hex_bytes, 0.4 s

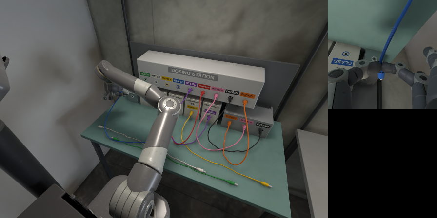R -311 645 914, 0 89 46, -99 -6 10, 0, tips 0 -13 159, 30 92 177, 0 7 161, -30 92 177. Base. Camera 1648, -1 65 76, 100 2 0

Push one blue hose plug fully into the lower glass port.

8CA4A2AF38D0872992FFF8008047FC8008067F280080180280080D7FE800800800
